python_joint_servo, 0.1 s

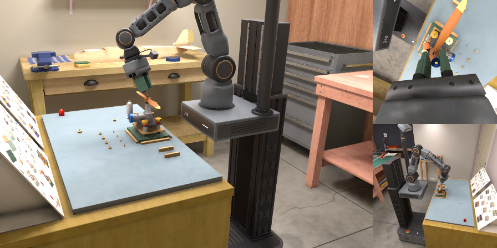R joints 4 12 115 19 72 38, 399 36 211, -27 33 -90, 77 64 0, 22. Torso joints 532. Base. Camera 852 1285 550, -42 -84 -34, -90 44 2
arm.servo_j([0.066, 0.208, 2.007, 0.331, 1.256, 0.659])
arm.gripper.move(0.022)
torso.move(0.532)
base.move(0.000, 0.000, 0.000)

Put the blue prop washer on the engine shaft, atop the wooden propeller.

arm.servo_j([0.047, 0.184, 2.051, 0.340, 1.233, 0.667])
arm.gripper.move(0.000)
